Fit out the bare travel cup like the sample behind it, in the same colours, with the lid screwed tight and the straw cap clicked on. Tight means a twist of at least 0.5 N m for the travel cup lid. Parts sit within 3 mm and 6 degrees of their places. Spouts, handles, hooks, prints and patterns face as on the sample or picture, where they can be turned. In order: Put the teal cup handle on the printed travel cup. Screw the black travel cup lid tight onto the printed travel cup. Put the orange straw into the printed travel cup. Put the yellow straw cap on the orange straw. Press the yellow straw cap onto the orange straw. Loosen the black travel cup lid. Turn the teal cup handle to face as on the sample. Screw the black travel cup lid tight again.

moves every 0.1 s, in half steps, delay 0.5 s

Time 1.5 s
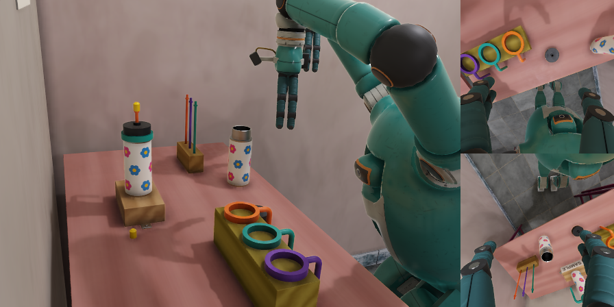C520 R560539553499600500493500400126t500425646i512574647m488574647e590513612 L533558472501600500506500600126t500575645i512426647m488426647e566516408

hold
B502497498
B507491494
B512483489
B517475484
B519471481
B519472482
B516477485
B512484489
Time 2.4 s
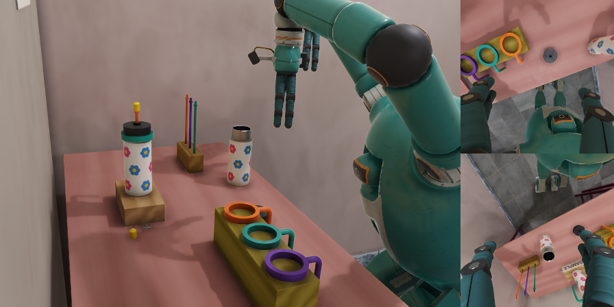C520 R559538555499600501492501400126t500425646i512574647m488574647e590513614 L532558476500600500507500600126t500575645i512426647m488426647e564516410

B506493495
hold
hold
hold
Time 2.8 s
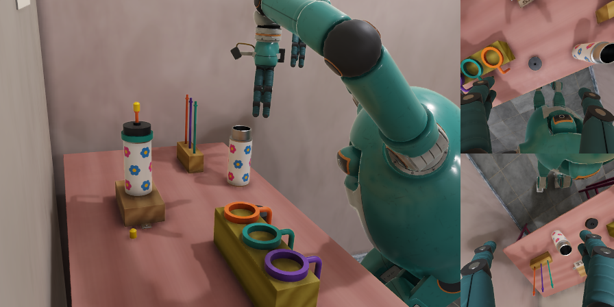C520 R554539574499600500486500401126t500425646i512574647m488574647e589513628 L523558495501600500513500599126t500575645i512426647m488426647e552516426

hold
hold
hold
hold
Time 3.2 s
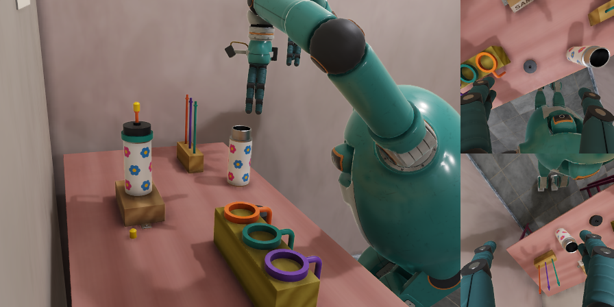C520 R553539577499600500485500401126t500425646i512574647m488574647e588513634 L520558500501600500514500599126t500575645i512426647m488426647e548516433

hold
hold
R498512485498500485500t500502500i500498500m500498500e476506491 L497518474500488500500t500497500i500503500m500503500
R496526468496500468500t500511500i500489500m500489500e450512480 L494536446500472500500t500489500i500511500m500511500
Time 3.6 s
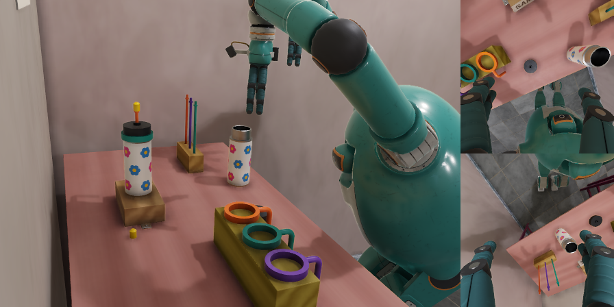C520 R553539577499600500485500401126t500425646i512574647m488574647e588513634 L521558499501600500514500599126t500575645i512426647m488426647e548516432

R492538454493500456500t500512500i500488500m500488500e435518470 L494548416500456500500t500488500i500512500m500512500
R490544450492500445500t500511499i500489499m500489499e432520465 L494554397500446500500t500489500i500511500m500511500
R482552460490502439500t500505501i500499500m500499500 L499556390500438500500t500492500i500509500m500509500
R471552473490504441500t500511503i500491502m500491502 L502550391500436500500t500494500i500504500m500504500
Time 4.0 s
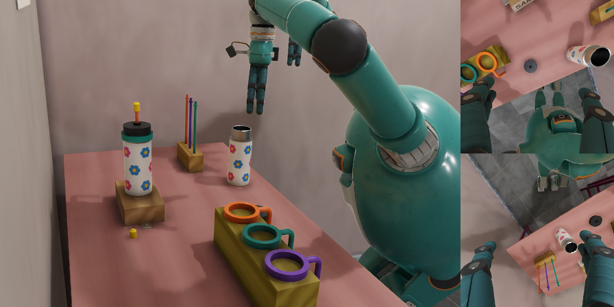C520 R554539577500600500485500401126t500425646i512574647m488574647e588513634 L521558499501600500513500599126t500575645i512426647m488426647e548516432

R464550493488516447500t500499500i500498500m500498500 L504546390500436500500t500496500i500504500m500504500
R461542508488530451500t500499498 L503542388498436501500t500502500i500503500m500503500
R471534514488532459500t500498498i500503499m500503499 L504538390498436501500t500490502i500513501m500513501
R479534512487528466500t500512501i500491501m500491501e480568530 L506536386500436500500t500499500i500501500m500501500
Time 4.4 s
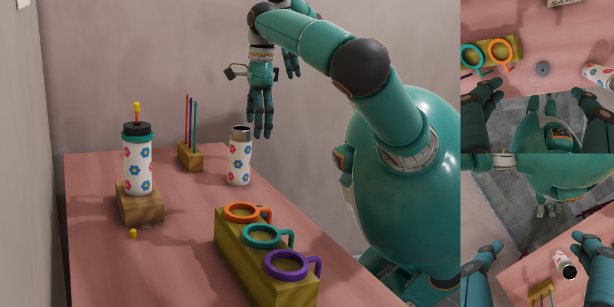C520 R553547567536593495485501401105t500438646i512560647m488560647e575516627 L520569480501600500478500598105t500562646i512440647m488440647e554523418

R484530509489524472500t500501500i500500499m500500499e479588535 L505534384500440500500t500488500i500509500m500509500
R488528507491522475500i500501499m500501499e480596534 L504536390497444499500t500503498i500495499m500495499
R490528506489522476500e490590531 L501538426497458499500
R490530506487524477500e500590532 L502540460498474501500t500506499
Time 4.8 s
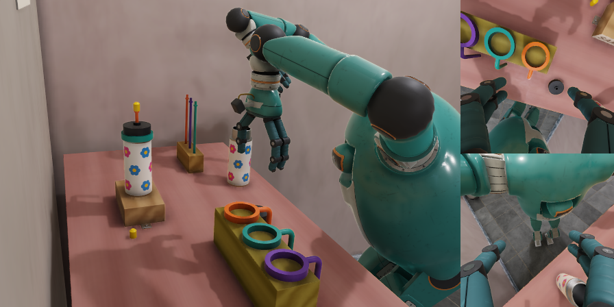C520 R546557566567571479470500404101t500440646i512558647m488558647e563527625 L521579455500600500434500576097t500558646i512445647m488445647e566535401

R491532508484526477500i500501500m500501500e507590533 L500526484498488501500
R492532507483526478500e517592534 L500508496500496500500
R492536507482528476500e523592533
R493536504481530479500e532588532
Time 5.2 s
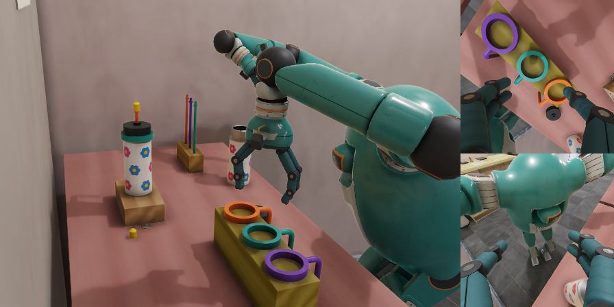C520 R543563567575553461453500412097t500443646i512557647m488557647e559544631 L522587432500600501408500540085t500552646i512450647m488450647e580546391

R495538503479530480500e541584532
R494540506480532481500e547582531
R493546504483540487500e564578535
R495554503488546491500e579570538
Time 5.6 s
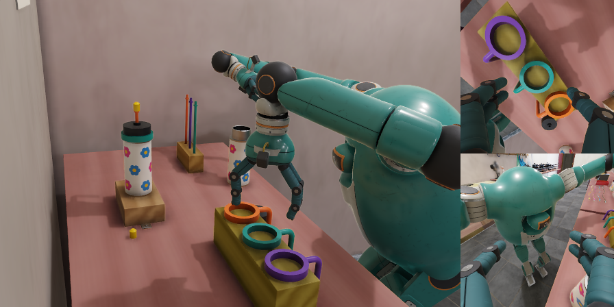C520 R541570568573535441437500423100t500441646i512558646m488558646e560564638 L522592428500600500405500532093t500556645i512446647m488446647e584549389

R496556505493550495500e591560538 L501500502
R495558503496552498500e595554533
R497558502499552498500e595552526
R498556501500550500500e592550516
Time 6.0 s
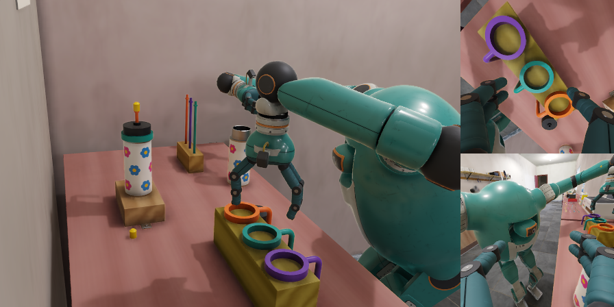C520 R539578568559515421420500440100t500441646i512558646m488558646e568583645 L522592428500600500405500532094t500556645i512445647m488445647e584549389

R497554499502548499500e589552507
R495552499500548500500e586552497
R493558495499550498500e586540497
R491562492501552497500
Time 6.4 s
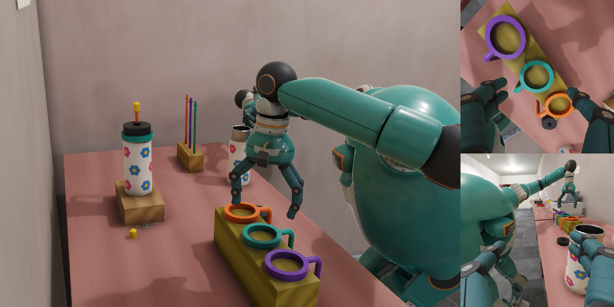C520 R538590568525509404403500475100t500441646i512558646m488558646e587597653 L522592428500600500405500532094t500556645i512445647m488445647e584549389

R486566487502556499500
R481566483502558499500
R480554477500552500500
R478542473500542500500
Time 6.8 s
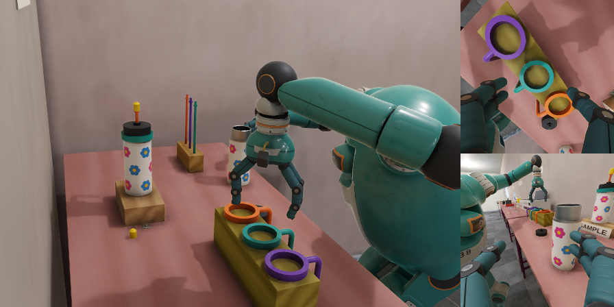C520 R536602567489509401401499511100t500441646i512558646m488558646e607608655 L522592428500600500405500532094t500556645i512445647m488445647e584549389

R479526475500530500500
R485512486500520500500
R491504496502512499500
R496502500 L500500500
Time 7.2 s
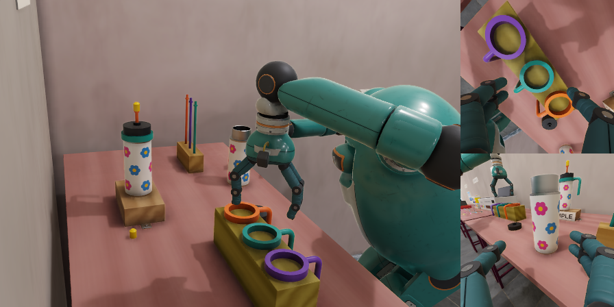C520 R532615564450510414414500550100t500441646i512558646m488558646e622611655 L522592428500600500405500532094t500556645i512445647m488445647e584549389

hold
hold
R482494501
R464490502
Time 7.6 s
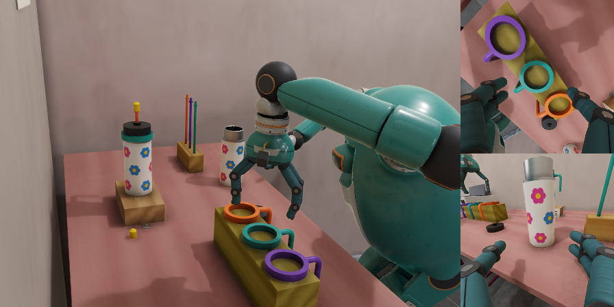C520 R528620560434509425425500566100t500441646i512558646m488558646e614601659 L522592428500600500405500532094t500556645i512445647m488445647e584549389

R450492494
R446496482
R457498476
R474502478
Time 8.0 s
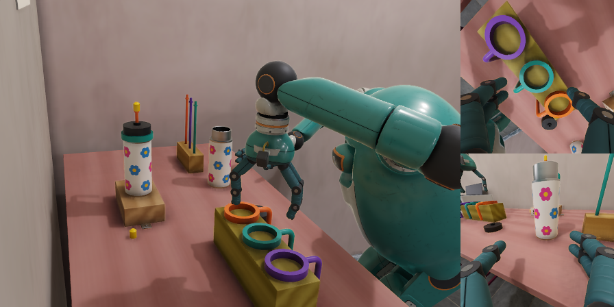C520 R527620560433510426426500567100t500441646i512558646m488558646e611598660 L522592428500600500405500532094t500556645i512445647m488445647e584549389

R489502488
hold
hold
hold
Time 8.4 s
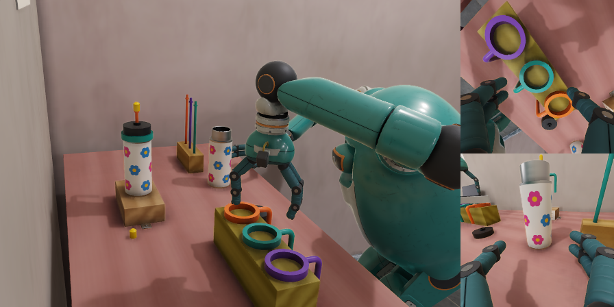C520 R516618557433509426426500567100t500441646i512558646m488558646e602597658 L522592428500600500405500532094t500556645i512445647m488445647e584549389

R480500477 L500526500500502500500
R458502455t500504500i500495500m500495500 L502552499
R443504440t500512500i500487500m500487500 L499558498500502500500
R440506435 L500550500t500494500i500504500m500504500
R444506438i500488500m500488500 L500538500t500493500i500505500m500505500
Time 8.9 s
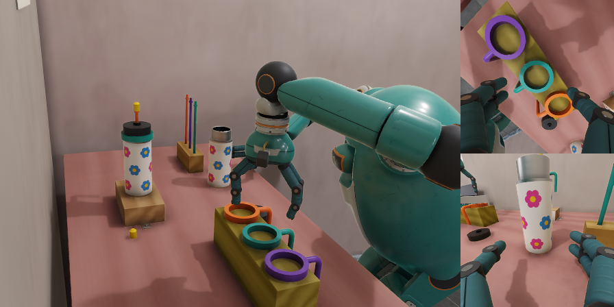C520 R514619555433510426426500567100t500441646i512558646m488558646e596597657 L522592428500600500405500532094t500556645i512445647m488445647e584549389

R452506444502500499500t500504500i500488500m500488500 L500530500i500505500m500505500
R465506458t500504500i500488500m500488500 L500516500t500498500i500505500m500505500
R474504471t500506500i500488500m500488500
R485502486500500500500t500508500i500488500m500488500 Lt500499500
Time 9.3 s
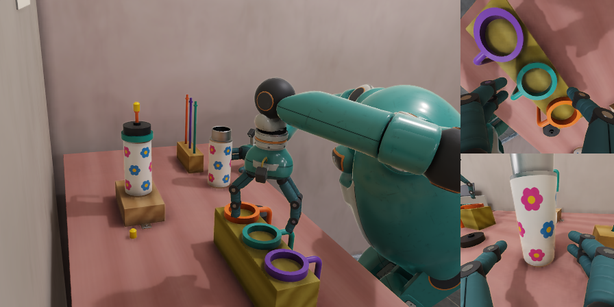C520 R506619547433509426426500567091t500445646i512554646m488554646e584597651 L522600428500600500406500533094t500556645i512445647m488445647e585550389

Rt500509500i500488500m500488500 Lt500502500
Rt500512500i500488500m500488500 L500500500t500496500i500505500m500505500
Rt500505500i500495500m500495500 Lt500498500i500504500m500504500
Rt500505500i500495500m500495500 Lt500495500i500505500m500505500
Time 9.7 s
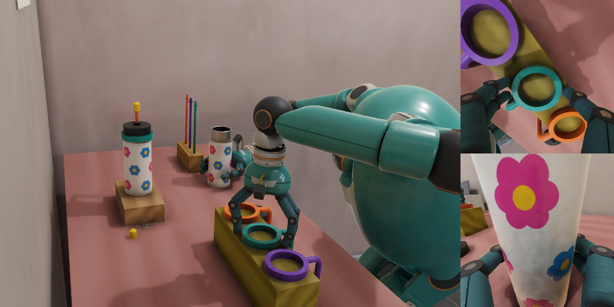C520 R495620535433510426426500567068t500454646i512539646m488539646e569599641 L522607428500600500406500533082t500550645i512451646m488451646e585551389

Rt500506500i500495500m500495500 Li500505500m500505500
Lt500501500i500505500m500505500
Rt500506500i500495500m500495500 Lt500498500i500502500m500502500
Rt500506500i500495500m500495500 Lt500490500i500506500m500506500
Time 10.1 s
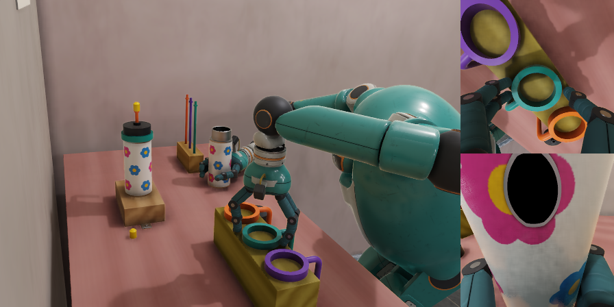C520 R493621533433510426426500567044t500464646i512525647m488525647e567599640 L522607428500600500406500533080t500550646i512453646m488453646e585551389

Rt500506500i500495500m500495500 Lt500481498i500510499m500511499
Rt500503500i500498500m500495500 Lt500480498i500513499m500513499
Rt500504499i500498499m500498499 Lt500480497i500515498m500515498
Rt500510496i500493497m500494497 Lt500481498i500516498m500516498
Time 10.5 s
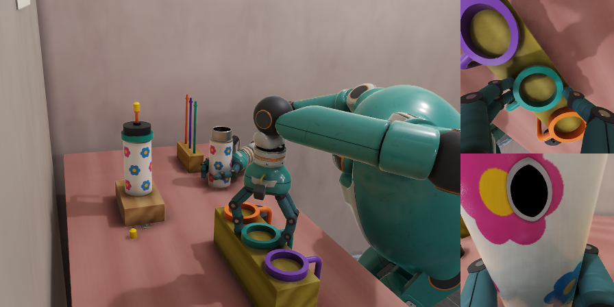C520 R493620533433510426426500567031t500471646i512519647m488519647e568599640 L522607428500600500406500533073t500548646i512458647m488457647e585551389

Rt500517494i500489496m500490496
Rt500517494i500489496m500490496
Rt500514495
Ri500494498
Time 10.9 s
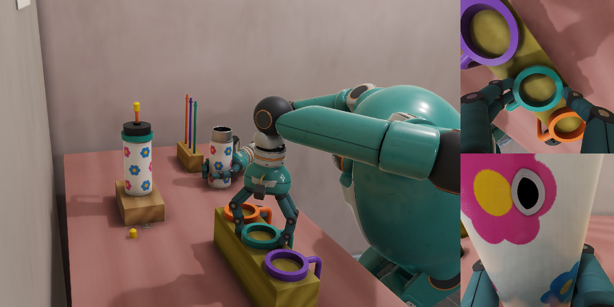C520 R493620533433510426426500567022t500476646i512515647m488514647e568599640 L522607428500600500406500533070t500545645i512458647m488458647e585551389

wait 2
R500484500 L500482500
R500466496500498500500 L500460504500498500500
R492454477500496500500 L505444525500486500500
R486458455502492499500e452450472 L508436551500474500500
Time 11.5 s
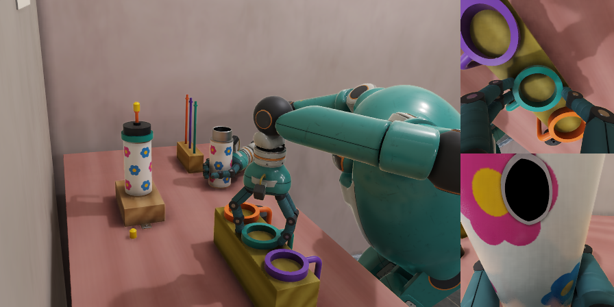C520 R493620533433509426426500567012t500481644i512510644m488510644e568599640 L522607428500600500406500533070t500545645i512459646m488458647e585551389

R477474428502490499500e442464450 L510436575500464500500
R471494413500490500500e437484430 L510438591500458500500
R472510410500490500500e444498426 L509442601502454499500
R475522424502492499500e460514433 L508450603502452499500
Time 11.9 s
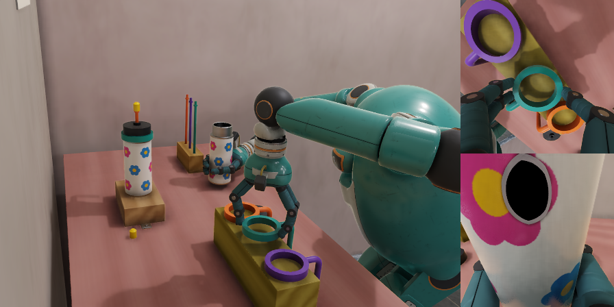C520 R493617533433509426426500567012t500481644i512510644m488510644e567596640 L522603429500600500406500533070t500545645i512459646m488458647e585550389

R485528453502494499500e482528457 L503452606502450499500
R496534484500496500500e501536481 L500458608502450499500
R500524500500498500500 L493464610502450499500e443440569
L487468611503448501500e446440579
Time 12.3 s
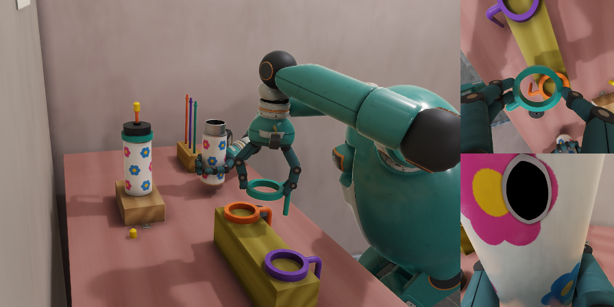C520 R488612516439509421421500561012t500481644i512510644m488510644e555590630 L524587446500600500400500504070t500545645i512459646m488458647e577544393

L484472608503448501500e450446586
R500502500 L481476608502450499500e445464589
L475472609502450499500e446472595
L467470604502452499500e459470597
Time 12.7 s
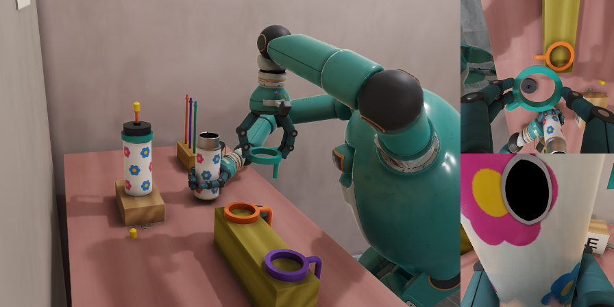C520 R485619507443509419418500558012t500481644i512510644m488510644e550596620 L525577470500600500406500467070t500545645i512459646m488458647e563533404

L451468588501452502500
L435472567501454502500
L423508546500456500500
L421546531500460500500
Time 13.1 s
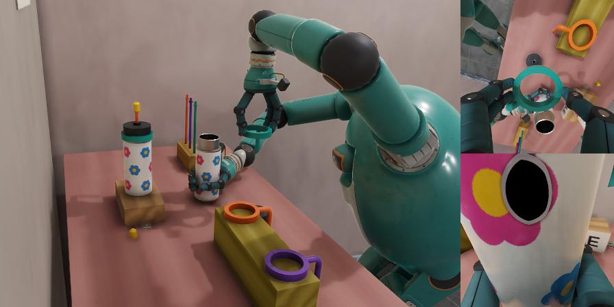C520 R485619507443509418418500557012t500481644i512510644m488510644e551597620 L520571494500600500425500434070t500545645i512459646m488458647e551521423

L439554519501470502500
L463540512502482503500
L484520504501492502500
L496506500
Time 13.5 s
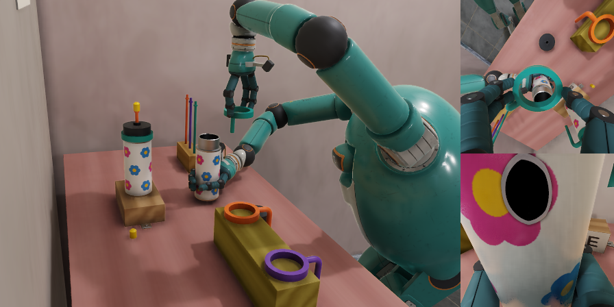C520 R485619507443509419418500557012t500481644i512510644m488510644e551597620 L508565511500600500453500412070t500545645i512459646m488458647e543516444

hold
hold
R500502500
R500504500t500513495i500496499
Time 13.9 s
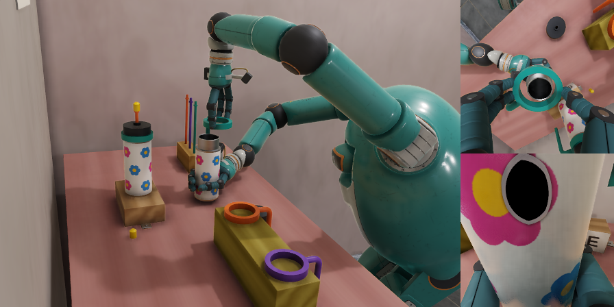C520 R485619507443509419418500557012t500481644i512510644m488510644e551597620 L497575515500600500471500404070t500545645i512459646m488458647e537520452

R500506500
R500508500
R500508500
R500508500
R500500500
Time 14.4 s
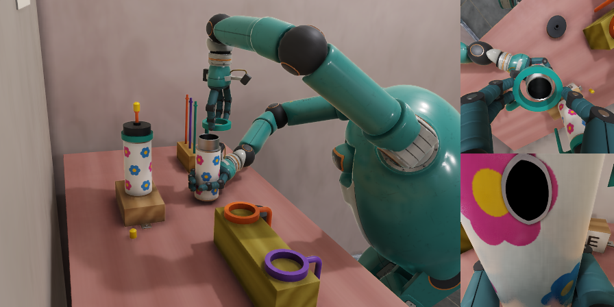C520 R485619507443509419418500557012t500481644i512510644m488510644e551597620 L496576515500600500471500404070t500545645i512459646m488458647e537521453

hold
hold
hold
hold
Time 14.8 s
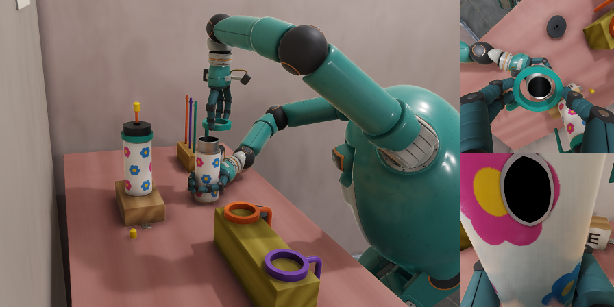C520 R485621507443509419418500557011t500481643i512510644m488510644e551599619 L496576515500600500471500404070t500545645i512459646m488458647e537521452

hold
L482516501500496500500
L467532503500494500500
R500498500 L473540501
L487534501500498500500
L497522499
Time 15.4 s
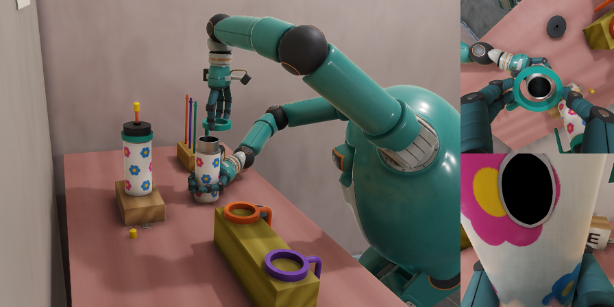C520 R485621507443510419418500557011t500481643i512510644m488510644e551599619 L496575515500600500471500404070t500545645i512459646m488458647e537521452

hold
hold
hold
L500502500
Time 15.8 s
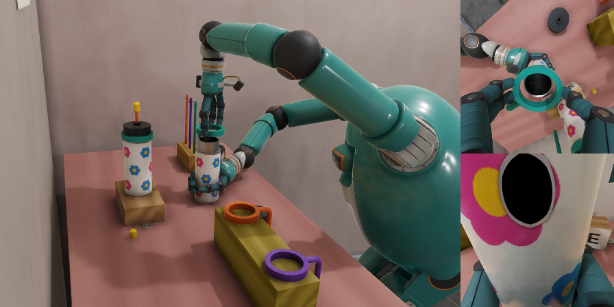C520 R485621507443510419418500557011t500481643i512510644m488510644e551598619 L492581515500600500474500403070t500545645i512459646m488458647e534524454

R500500500 L500506500t500483498i500514498m500514498
L500510500t500484499i500513499
L500510500m500513499
L500510500t500485499
L500510500i500512499
